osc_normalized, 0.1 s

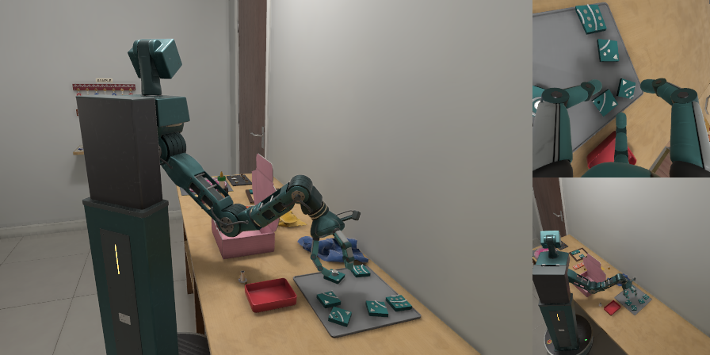R 20 -628 914, -37 -50 -79, -93 28 26, 66, tips 0 -41 152, 36 21 152, -36 21 152. Base. Camera -824 -759 1420, 88 38 -29, 40 -92 2

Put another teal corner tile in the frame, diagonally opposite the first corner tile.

[-0.043, 0.019, -0.069, 0.022, 0.013, -0.041, 0.11, 0.000, 0.000, 0.000, 0.000, 0.000, 0.000, 0.000, 0.000, 0.000, 0.000, 0.000, 0.000]
